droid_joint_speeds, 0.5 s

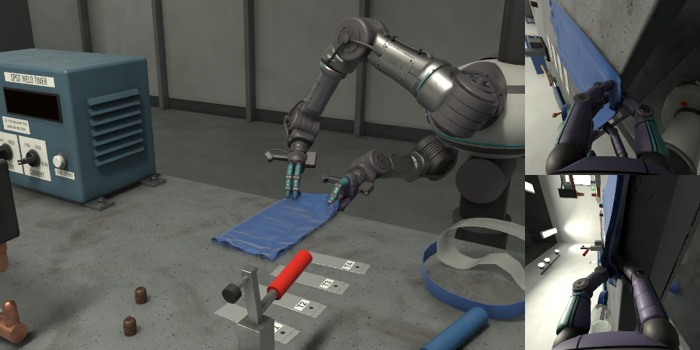R joints 30 -6 111 87 -117 -26 138, 228 243 874, 3 99 -14, 10 -14 -98, 0, tips 0 -4 98, 8 3 99, -8 3 98. L joints 120 -15 0 92 -38 -63 150, 316 241 872, -26 72 -64, 22 -60 -77, 0, tips 0 4 97, 8 -3 98, -8 -3 98. Torso joints 289. Camera -191 1132 1272, 51 -79 -33, -84 -54 -2

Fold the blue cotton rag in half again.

[0.14, -0.22, 0.16, 0.26, -0.67, -0.69, 0.64, 1.00, 0.000, 0.000, 0.000, 0.000, 0.000, 0.000, 0.000, 0.000, 0.000, 0.47, 0.30, 0.00, 0.23, 0.09, 0.05, -0.26, 1.00, 0.000, 0.000, 0.000, 0.000, 0.000, 0.000, 0.000, 0.000, 0.000, 0.000]
